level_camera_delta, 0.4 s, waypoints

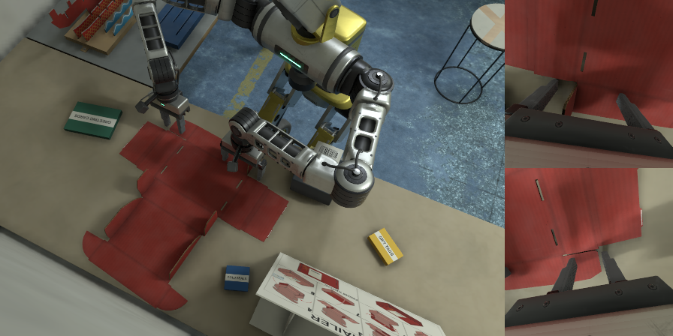R -250 968 613, -2 98 -19, -85 9 52, 47. L -40 975 476, -6 100 -7, -85 -1 53, 109. Base. Camera 990, -1 90 43, 100 1 0

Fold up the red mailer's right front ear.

R501507498500500500500 L501509499498500496501 B500500500
